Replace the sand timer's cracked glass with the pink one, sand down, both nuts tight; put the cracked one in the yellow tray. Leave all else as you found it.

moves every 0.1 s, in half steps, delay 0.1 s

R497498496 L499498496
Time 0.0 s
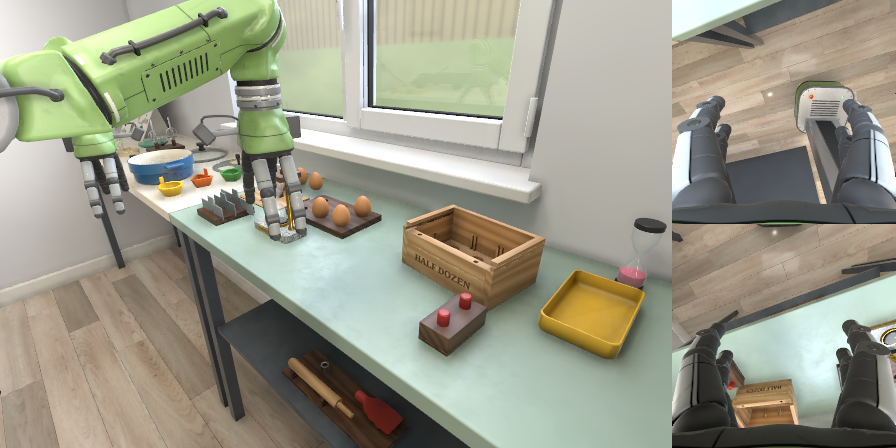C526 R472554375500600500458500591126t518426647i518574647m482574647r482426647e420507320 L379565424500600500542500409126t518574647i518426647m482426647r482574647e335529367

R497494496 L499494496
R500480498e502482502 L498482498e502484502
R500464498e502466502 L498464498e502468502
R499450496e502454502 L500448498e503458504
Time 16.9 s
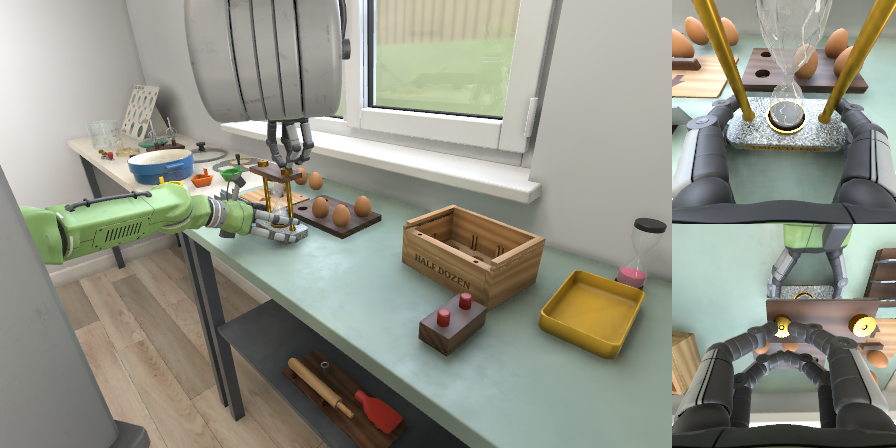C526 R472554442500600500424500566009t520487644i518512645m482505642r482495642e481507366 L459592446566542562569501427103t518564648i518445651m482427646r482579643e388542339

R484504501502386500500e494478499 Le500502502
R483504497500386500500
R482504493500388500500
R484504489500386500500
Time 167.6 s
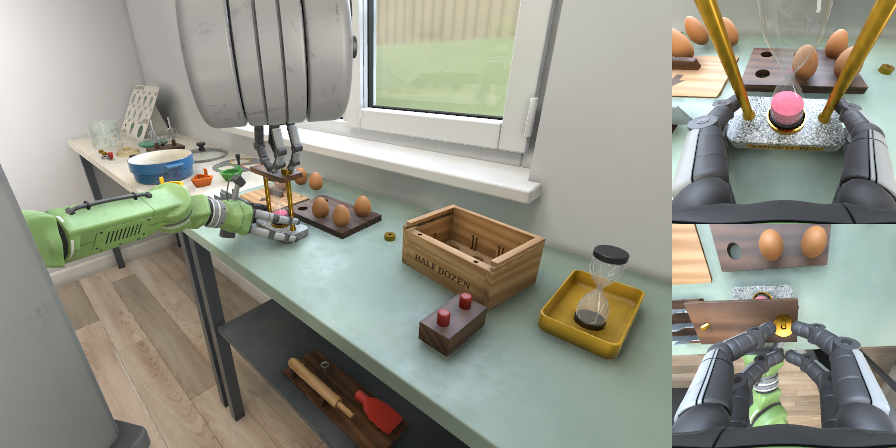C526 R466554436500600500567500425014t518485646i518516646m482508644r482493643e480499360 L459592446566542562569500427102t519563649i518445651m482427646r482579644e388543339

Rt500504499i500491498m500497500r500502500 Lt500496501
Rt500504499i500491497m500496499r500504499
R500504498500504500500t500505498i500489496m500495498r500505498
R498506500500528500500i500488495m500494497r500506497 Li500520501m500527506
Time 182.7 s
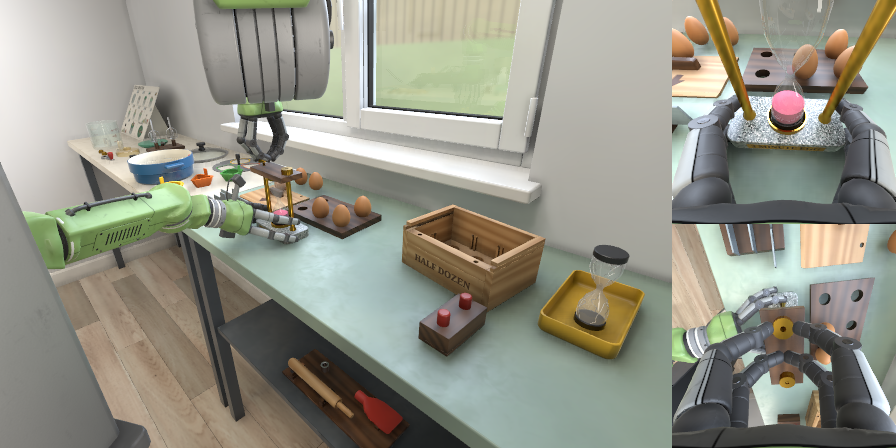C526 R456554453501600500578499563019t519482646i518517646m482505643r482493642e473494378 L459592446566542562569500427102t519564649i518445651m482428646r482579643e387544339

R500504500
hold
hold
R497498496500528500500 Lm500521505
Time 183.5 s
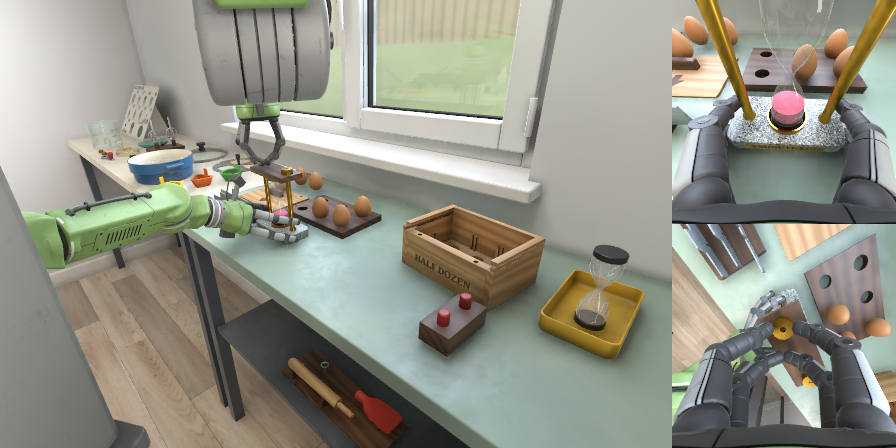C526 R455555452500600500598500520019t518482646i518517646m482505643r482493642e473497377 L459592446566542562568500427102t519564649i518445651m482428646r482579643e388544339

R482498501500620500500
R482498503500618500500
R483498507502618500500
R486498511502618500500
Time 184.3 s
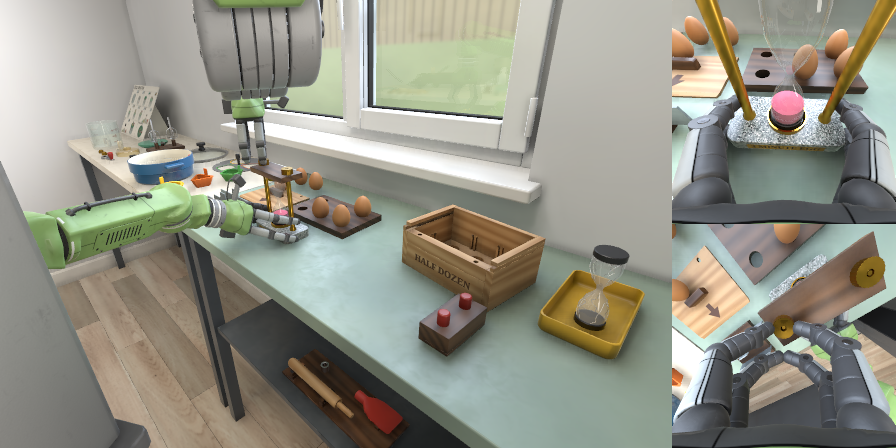C526 R449555456500600500505500400019t519482646i518517646m482505643r482493643e469503382 L459592446566542562569500427102t519563649i518445651m482428646r482579643e387544339

R505498515502618500500t500510497i500485495m500497499r500503499
R508498513502616500500t500509497i500486495
R512500510500618500500m500498499r500502499
R514500510500618500500t500508497i500488495m500499499r500501499
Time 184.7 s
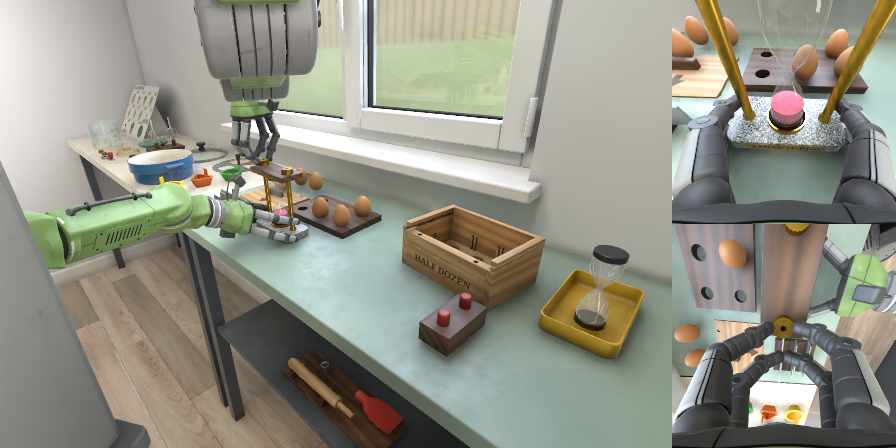C526 R450555460500600500428500431019t519482646i518517646m482506643r482493643e469504385 L459592446566542562569500427102t519563649i518445651m482428646r482579643e387544339

R515498505502618500500i500489496r500500499
R518498501502618500500t500508497m500499500r500499500
R518500499500618502500t500510496i500488495m500498499r500502499 Lm500521505
R517500495500618502500t500511496i500486495m500496499r500505499
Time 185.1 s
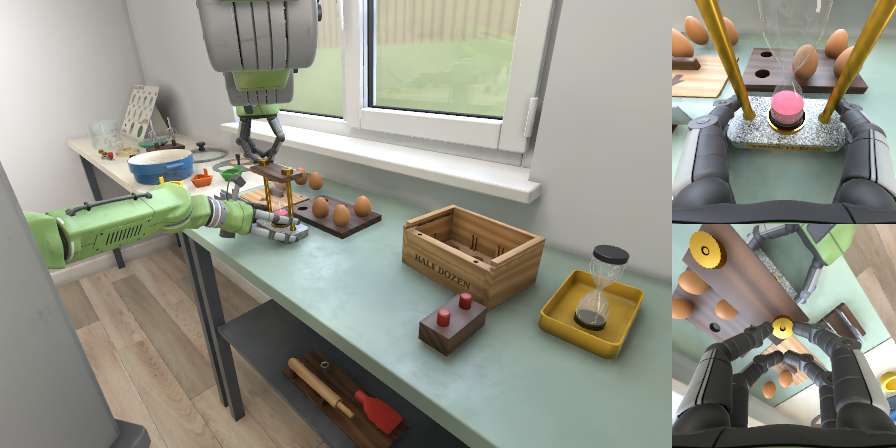C526 R454555461500600500400500510019t519481647i518517646m482506643r482492643e471505387 L459592446566542562569500427102t519563649i518445651m482428646r482579643e387544339

R517498491500618500500t500512496i500485495m500495498r500505498 Lr500468509
R516498487500618500500t500513495i500484494m500494497r500506497
R513500483500618500500i500485494
R509500482500618500500t500512496i500486495m500496498r500504499
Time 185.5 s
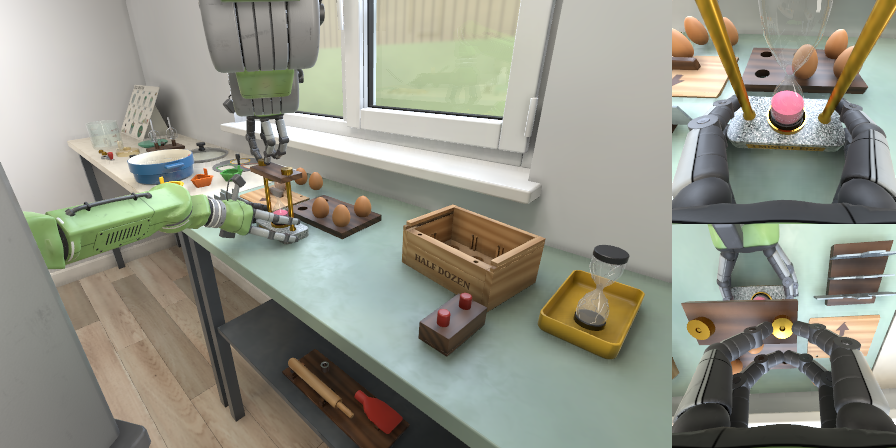C526 R457555459500600500442500582019t519481646i518516646m482505643r482493642e473509386 L459592446566542562569500427102t519563649i518445651m482428646r482579643e387544339

R505500481500616500500t500511496i500487495r500503499 Lm500520505
R503498481500600500500m500497499
R500498486500576500500t500509497i500490496m500498499r500503499
R499500492500542500500t500503499i500496499m500499500r500501500
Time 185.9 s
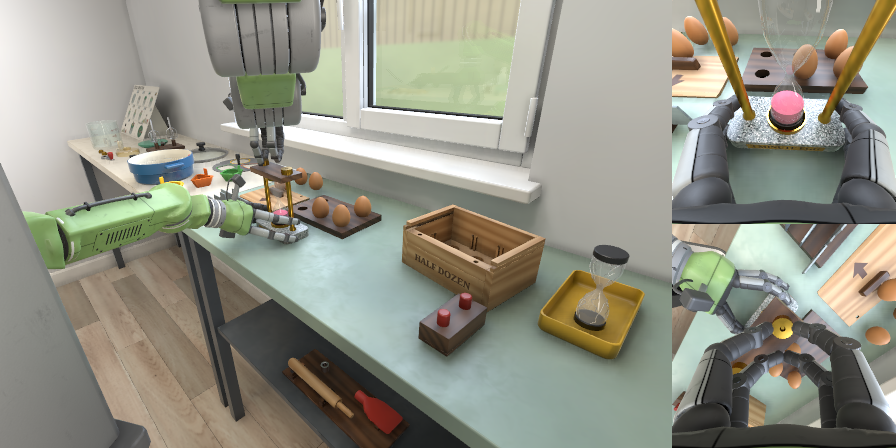C526 R458555456500600500515500599019t518481646i518517646m482506643r482493643e473513383 L459592446566542562569500427102t519563649i518445651m482427646r482579643e387544339

R499500494500516500500t500499500i500501500m500501500r500499500 Li500515501
R501498496t500499500r500499500
Rt500498500i500501500m500502500r500498500
Rt500497500i500502500m500502500r500497500
Rt500494500i500505500m500508501r500491501 Lt500496501r500469509
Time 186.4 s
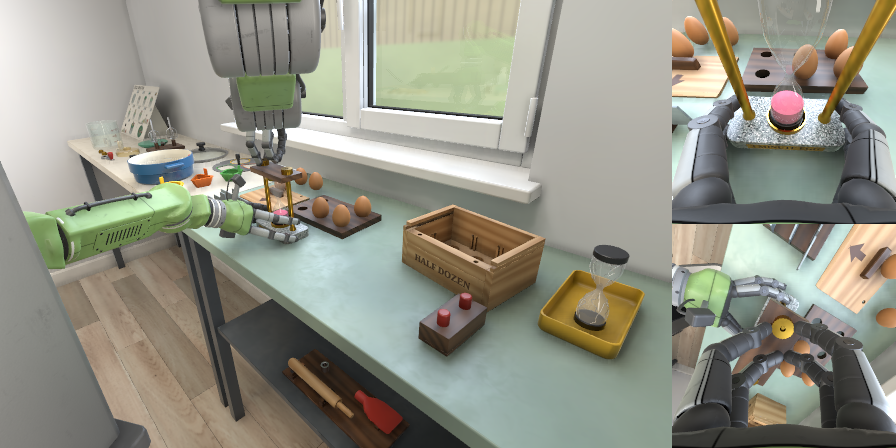C526 R458555455500600500527500596023t518479647i518519647m482507643r482491643e473514382 L459592446566542562569500427102t519563649i518445651m482427646r482579643e387544339

Rt500496500i500505500m500513502r500489502
Rt500499500m500513503r500489503
Ri500502500m500510502r500492502
hold
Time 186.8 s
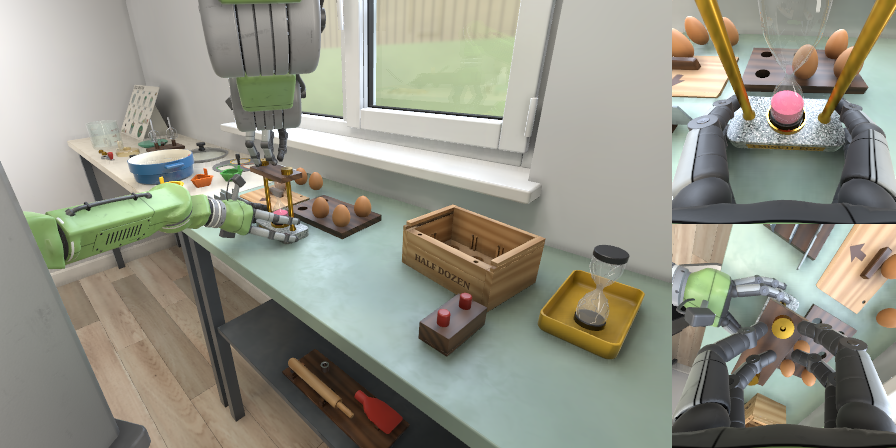C526 R458555455500600500527500596033t518475647i518523647m482518645r482481645e473514382 L459592446566542562569500427102t519563649i518445651m482427646r482579644e387544339

Rm500503501r500497501
R500494498
R500488498
R500482498500496500500
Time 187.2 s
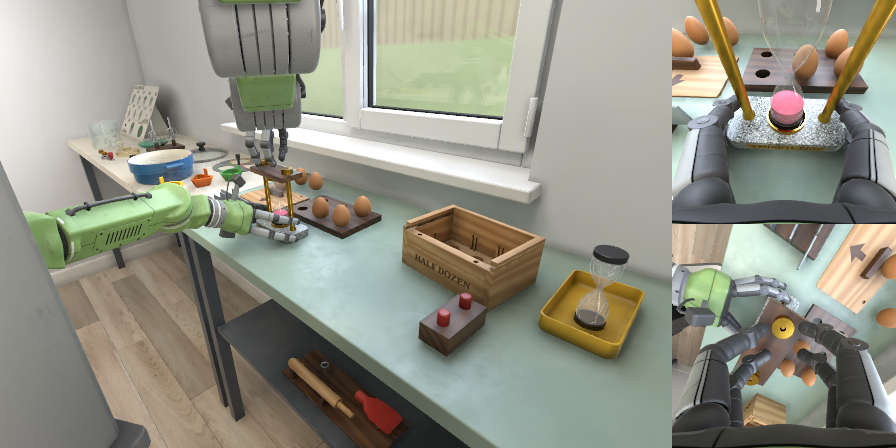C526 R458555455500600500527500596033t518475647i518524647m482524646r482476647e473514383 L458592446566542562569500427102t519563649i518445651m482427646r482579644e387544339

R502484502500472500500
R503486506500442500500
R502490510500414500500
R499494514500396500500e498474513
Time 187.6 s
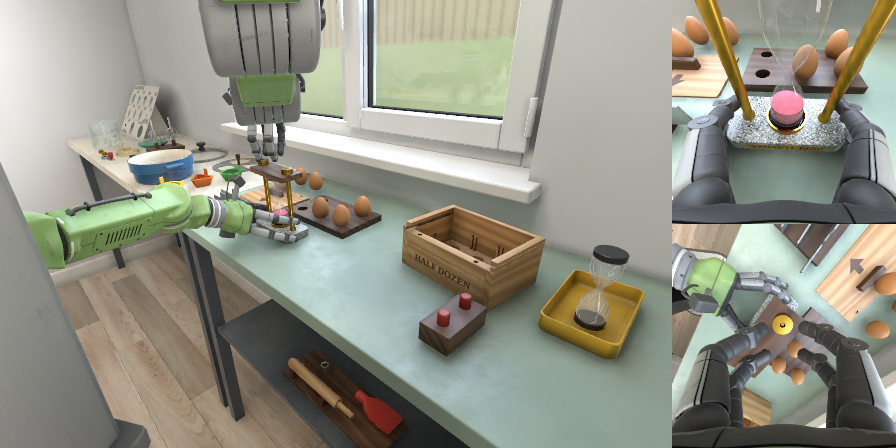C526 R458552456500600500507500600033t518475647i518524647m482524647r482476647e473511384 L458592446566542562569500427102t519563649i518445651m482427646r482579644e387544339

R495496515500386500500e498470511
R492498512500384500500
R487500508500384500500 Lr500470508
R485500507500384500500
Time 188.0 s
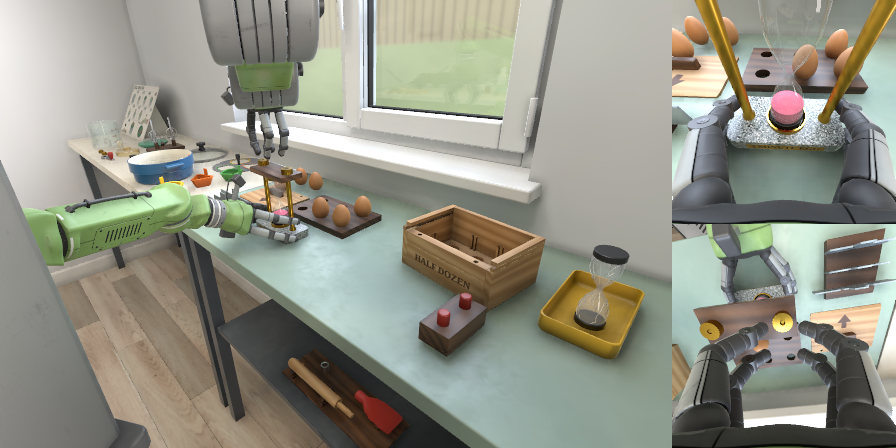C526 R457552460500600500433500575033t518475647i518524647m482524647r482476647e472506386 L459592446566542562569500427102t519563649i518445651m482427646r482579644e388542339

R485498505502384500500
R484500499500384500500 Lm500521505
R483500495500384500500 Lr500469508
R482498491500384500500
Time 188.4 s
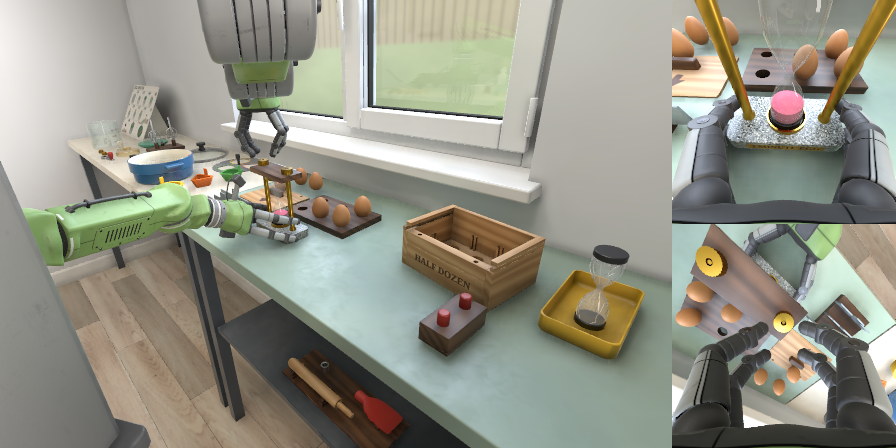C526 R453552461500600500400500499033t518475647i518524647m482524647r482476647e471503387 L458592446566542562569500427102t519563649i518445651m482427646r482579644e388542339

R486498488500384500500
R487498486500384502500 Li500516501m500522506
R491500481500384500500e498490486 Le500502502
R493500481500384500500
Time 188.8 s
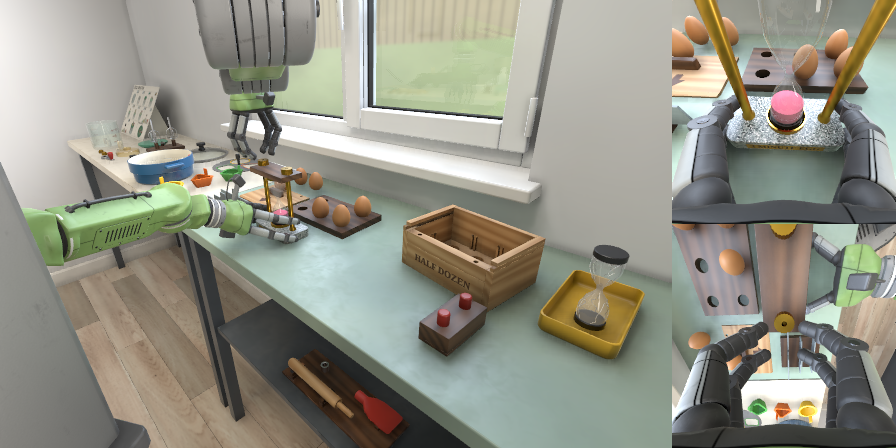C526 R450552460500600500434500424033t518475647i518524647m482524647r482476647e469501386 L458592446566542562569500427102t519563649i518445651m482427646r482579644e388542339

R497500480500384500500 Lt500496501i500517501m500523506
R500498480500384500500 Lt500495501i500518501m500524506r500469509
R504500479500384500500
R509500480500384500500 Lm500525506r500468509
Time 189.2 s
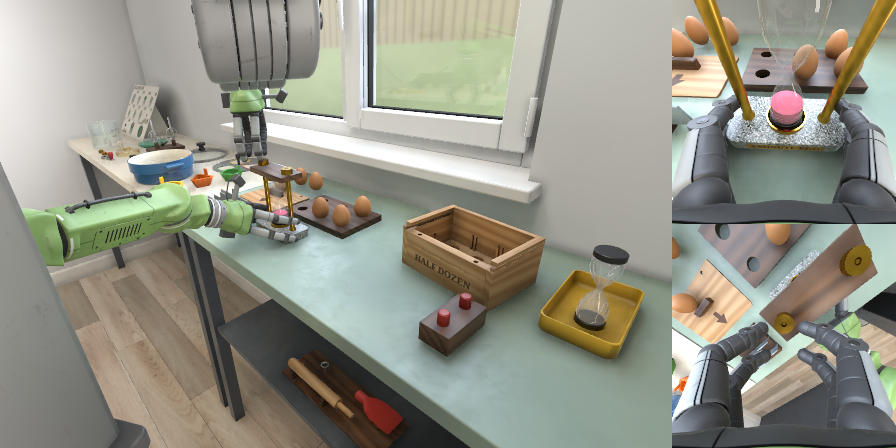C526 R449552456500600500513500401033t518475647i518524647m482524647r482476647e469500382 L458592446566542562569500427102t519563649i518445651m482427646r482579644e388543339

R513500481500382500500 Lr500468508
R515498483500384500500 Lt500496501m500524506r500469508
R516500487500384500500 Li500517501m500523505
R517500493500384500500 Lr500470508
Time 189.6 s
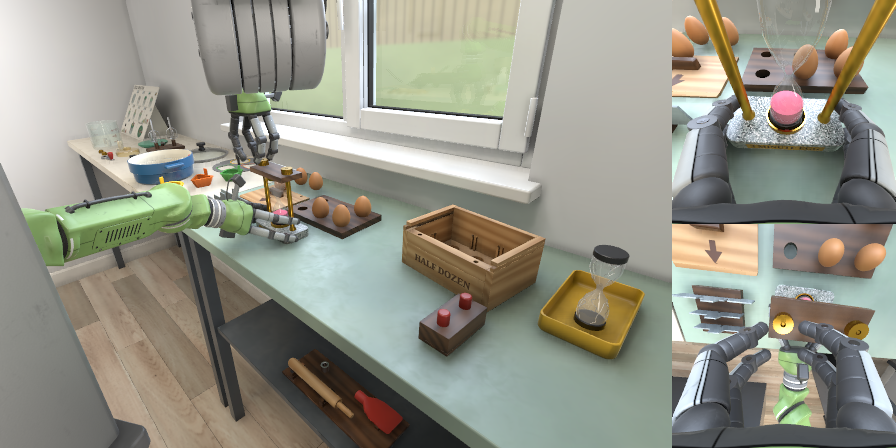C526 R451552453500600500583500445033t518475647i518524647m482524647r482476647e471499378 L458592446566542562569500427102t519563649i518445651m482427646r482579644e388543339

R518502497500384500500
R518502501500386500500e508476501 Le500502502
R516506501500402500500e507478503
R513506502500424500500t500503500i500497500m500497500r500503500e505494503
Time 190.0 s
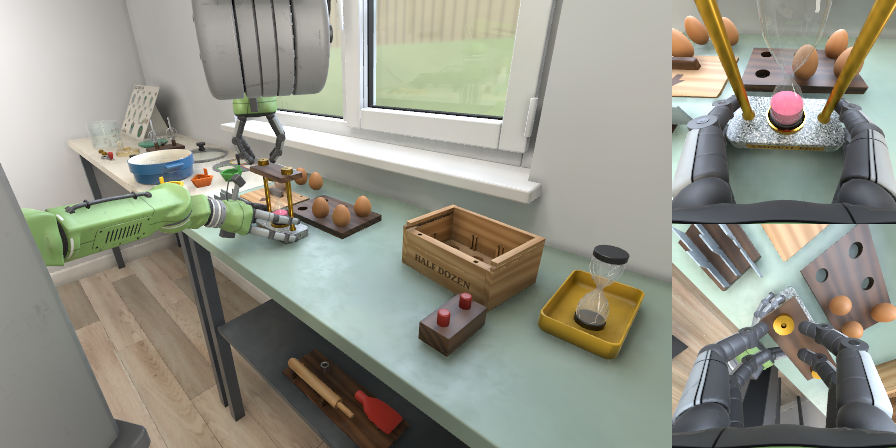C526 R454553452500600500597500525033t518475647i518524647m482524647r482476647e473495377 L458592446566542562569500427102t519563649i518445651m482427646r482579644e388543339

R506504499500458500500t500509500i500491500m500491500r500509500
Rt500504499i500495499m500495499r500505499 Li500516501
R502498498500498500500t500514495i500480493m500480493r500520493 Lr500471508
Rt500504500i500499500m500497500r500504500 Lt500497501
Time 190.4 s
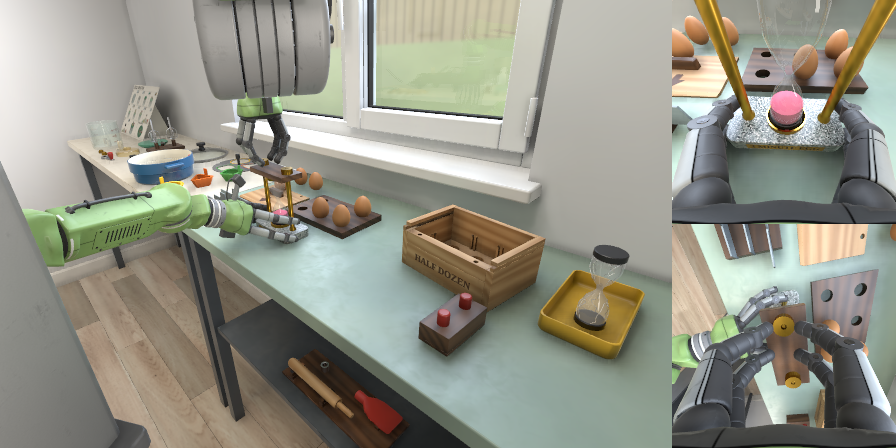C526 R456554453500600500582500557021t518481647i518519647m482518647r482481647e473494377 L459592446566542562569500427102t519563649i518445651m482427646r482579644e388543339

Rt500497501i500502501m500499502r500501502
Rt500501500i500495499m500498500r500502500
Rt500504499i500490497m500492497r500508497 Lt500495500i500518501m500524506r500470508
Rt500505499i500491498m500494498r500506498 Li500519501m500525506r500468508
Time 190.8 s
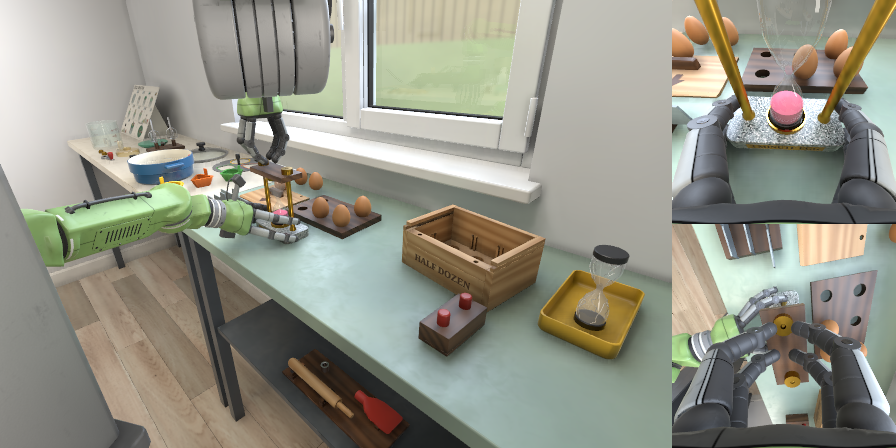C526 R456554453500600500582500558015t518485645i518516646m482512646r482488646e473494377 L459592446566542562569500427103t519563649i518445651m482427646r482579644e388543339

Ri500492498m500497499r500503499
Rt500504499i500492497m500497499r500503499 Li500518501r500469508
R497504496500504500500i500490496m500496498r500504498 Lt500498501i500515501m500521505r500472508
R495504493500528500500t500505498i500489496m500495498r500505498 Lt500499501i500513501m500519505r500474508
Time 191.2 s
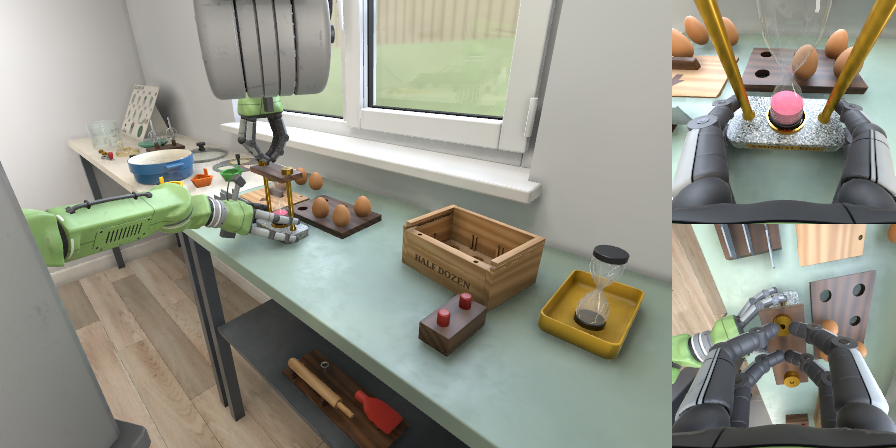C526 R456554453500600500582500557009t518488645i518513645m482507644r482493644e474494377 L459592446566542562569500427102t519563649i518445651m482427646r482579644e388543339

R490506492500558500500t500506497i500488495m500494497r500506497 Li500512501m500518505r500475508
R484506493498588500500t500507497i500487495m500493497r500507497 Li500513501m500520505r500474508
R481506493498608500500t501508497i500485494m500492496r500508496 Lt500496501i500516501m500523506r500471508
R479506496498618500500m500491496 Lt500495501i500517501m500524506r500469508
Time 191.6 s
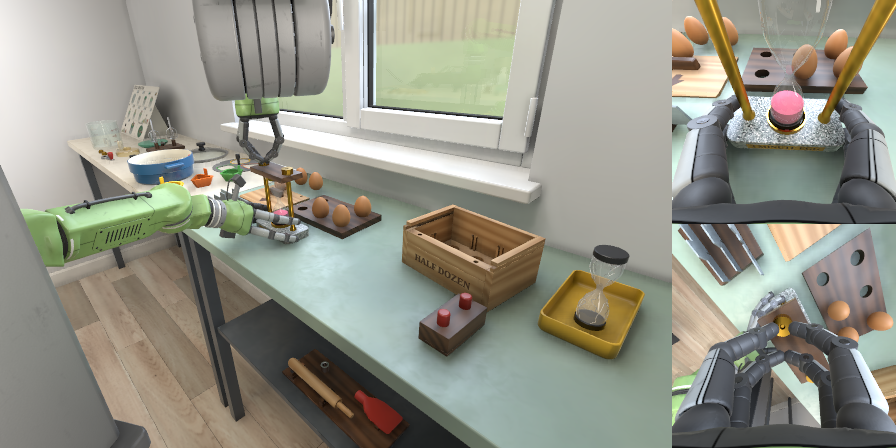C526 R454554452500600501599500514009t518488645i518513645m482506643r482494643e473497377 L459592446566542562569500427103t519564649i518445651m482427646r482579644e388543339

R480506500498620500500m500492496 Lt500494501i500518501m500525506r500468508
R481506505498618500500i500486494 Li500519501m500526506
R481506509500618500500t500507497m500493497r500507497
R486506513500620500500i500487495m500494497r500506497
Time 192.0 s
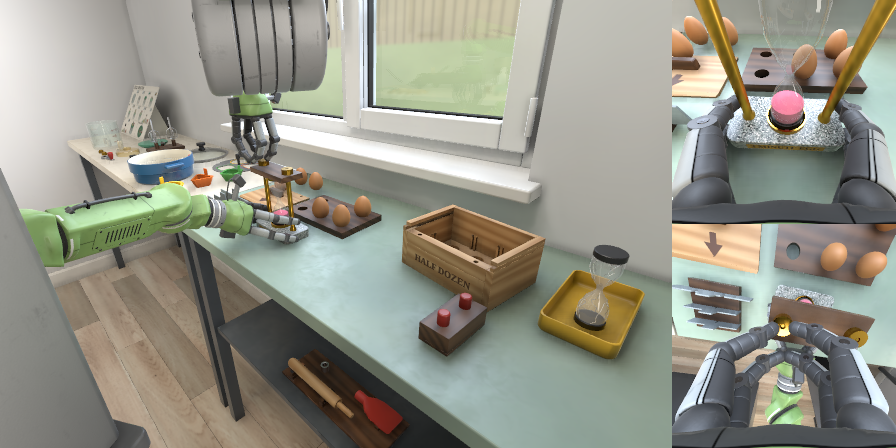C526 R451554453500600500575500434009t518488645i518513645m482506643r482494643e471500378 L459592446566542562569500427102t519563649i518445651m482427646r482579644e388543339

R488506514500620502500
R493506516500620502500t500506498m500494498
R497506517500620502500r500505498
R501506518500618502500
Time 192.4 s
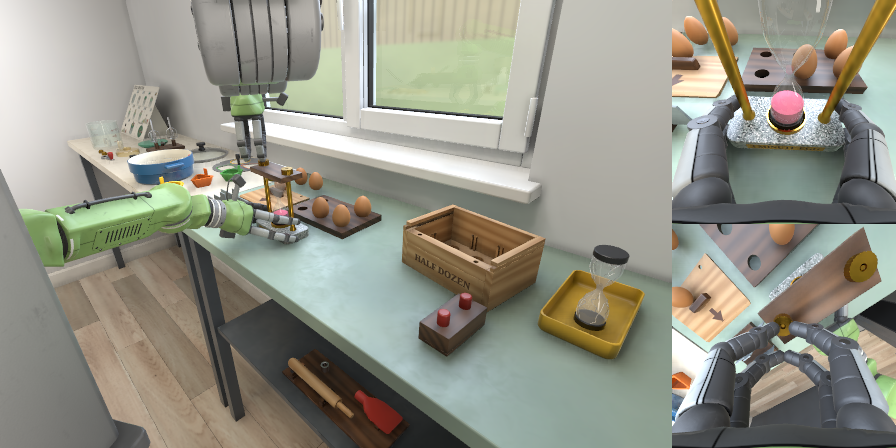C526 R449554456501600500499500400009t519488645i518513645m482506643r482494643e469502382 L459592446566542562569500427102t519563649i518445651m482427646r482579644e388543339

R505508515500618502500
R509508515500620502500t500505498i500489496m500496498r500504498
R512508512500620500500t500504498m500497498
R516508509500620500500i500490497r500503499
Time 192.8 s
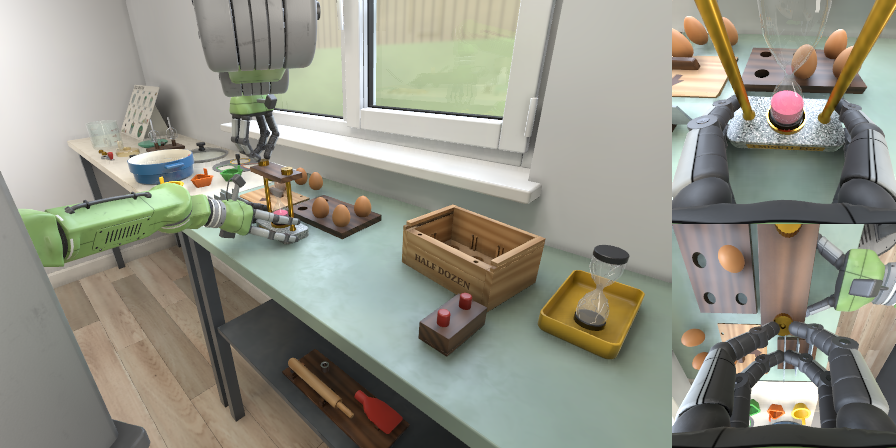C526 R450554459500600500424500436009t519488645i518513645m482506644r482493644e469502386 L459592446566542562569500427102t519563649i518445651m482427646r482579644e388543339

R518506507500620502500i500491497m500497499
R519506503502620502500t500507497i500488495m500494497r500506497 Lr500469509
R520506498502620500500t499508497i500486494m500492496r500508496
R519508495500620500500
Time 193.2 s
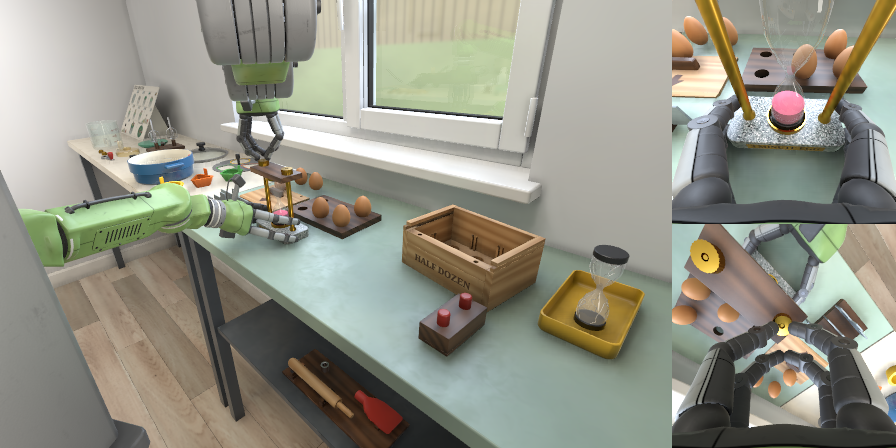C526 R454554461500600500401500516009t519487645i518512645m482506643r482494643e471504387 L459592446566542562568500427102t519563649i518445651m482428646r482579643e388543339

R519508491500620500500t499509497i500485494m500491496r500509496 Li500518501m500525506
R516508487502620500500t500510496 Lt499495501i500517501
R513508483502620500500i500485493 Lm500524506r500469509
R509508480500620500500 Lt500495501
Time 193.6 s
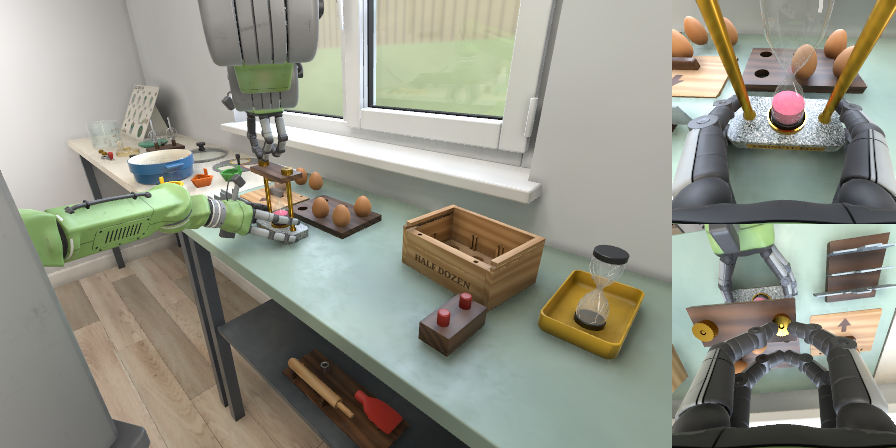C526 R457554459500600500447500585009t518487645i518512645m482506643r482494643e473507386 L459592446566542562568500427102t518563649i518445651m482428646r482580643e388543339

R504508479500616500500
R501508482500600500500t500509496i500486494m500492496r500508496
R497508484500578500500t500509497m500493497r500507497
R496508489500546498500t500504498i500493497m500499499r500502499
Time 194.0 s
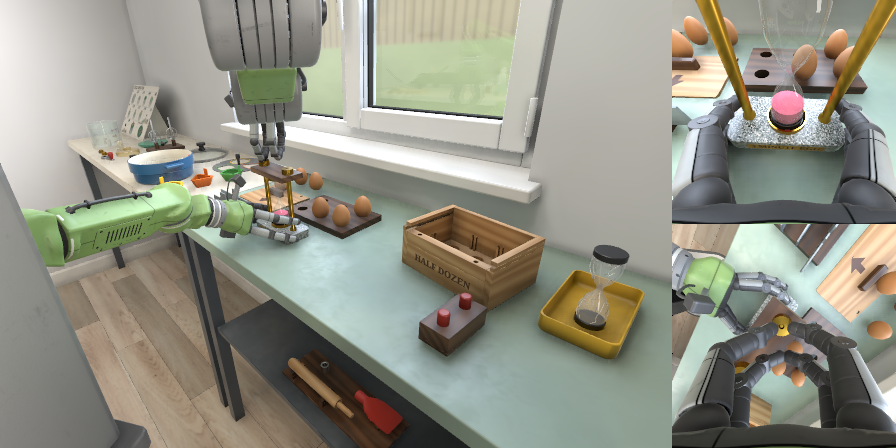C526 R458554456499600500521500598009t518487645i518512645m482506643r482494643e474511383 L459592446566542562569500427102t518563649i518445651m482428647r482580643e388543339

R497506492500518498500t500496500i500504500m500510502r500490502
Rt500490501i500512501m500517503r500483503
R497506496t500488502i500513502m500517503r500483503
Rt500487503i500511502m500511502 Lm500524505
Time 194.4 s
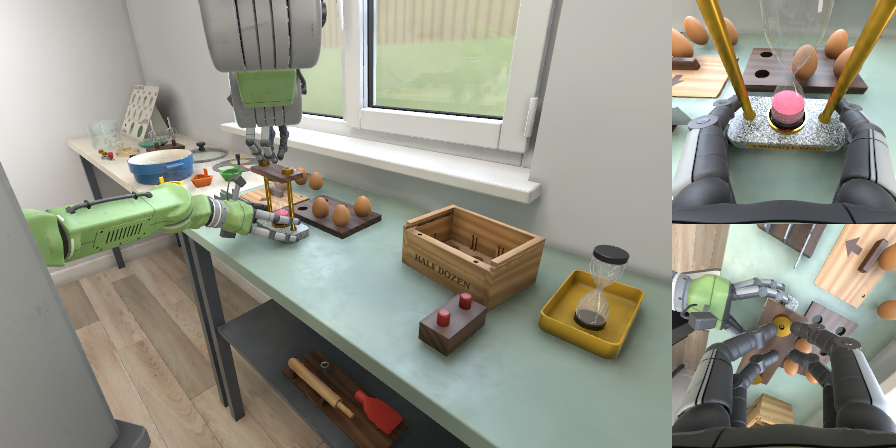C526 R458554455500600500534500594017t518485644i518518646m482517645r482483645e473513382 L459592446566542562569500427102t518564649i518446651m482428647r482580643e388543339

Rt500489503i500505501
Rt500498500i500501500
Rt500502500 Lm500523505
Rt500503499 Li500516501
R502496498
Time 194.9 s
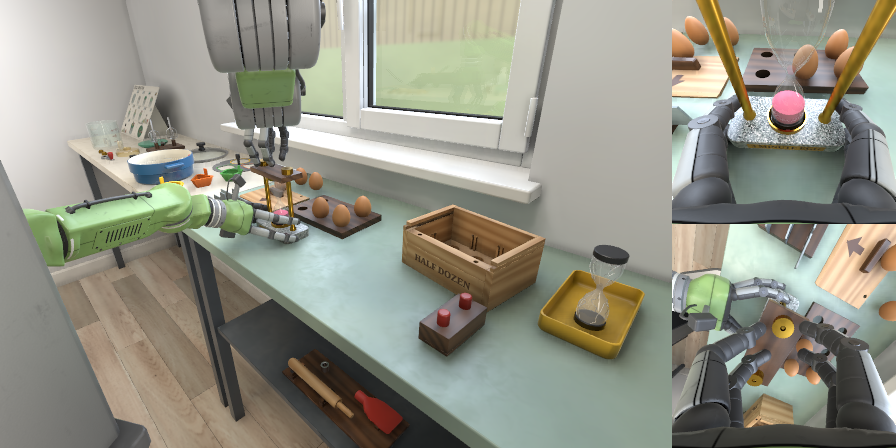C526 R458555455500600500533500594034t518474647i518525647m482524647r482476647e473513382 L459592446566542562569500427102t518563649i518445651m482428646r482580643e388543339

R502490498
R500486498500496500500
R500488502500472500500
R501488506500442500500
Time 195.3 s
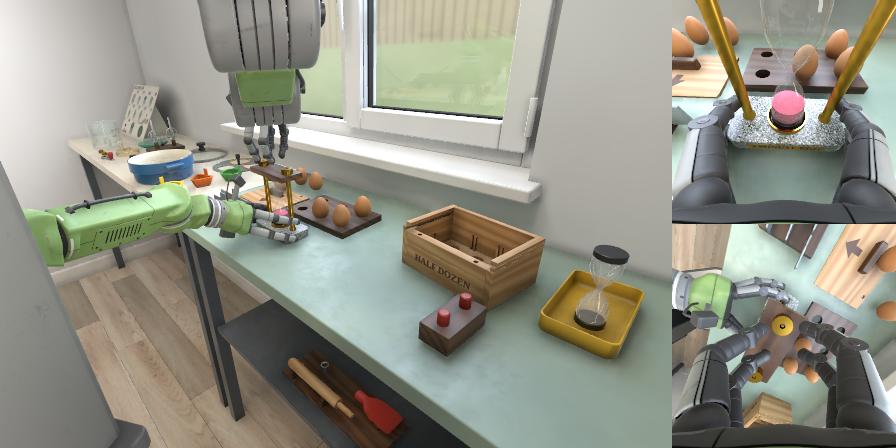C526 R458553455500600500530500595033t518475646i518525647m482524647r482476647e473512382 L458592446566542562569500427102t518563649i518445651m482428646r482580643e388543339

R502490510500414500500 Lr500470508
R500494514500394500500
R499498514500384500500
R494498513500382500500 Lr500469509
